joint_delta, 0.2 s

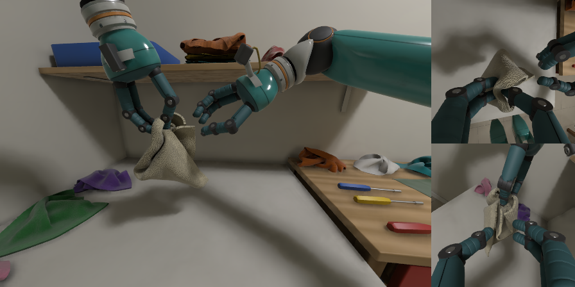R joints 65 37 -38 89 103 -65 14, 496 41 1040, -2 85 -53, 82 32 47, 30, tips 0 -24 145, 12 23 147, -12 23 147. L joints 82 61 -56 110 -91 81 -30, 474 122 1038, 21 -27 -94, -13 -96 24, 2, tips 0 4 143, 12 -15 145, -12 -14 145. Torso joints 484. Base. Head 3 17. Camera 201 5 1086, 95 5 -30, 5 -100 0

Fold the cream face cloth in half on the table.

R499498499499498502499499t500500500i500500500m500500500 L500500500500500499499499t500473481i500522490m500525488 E501500
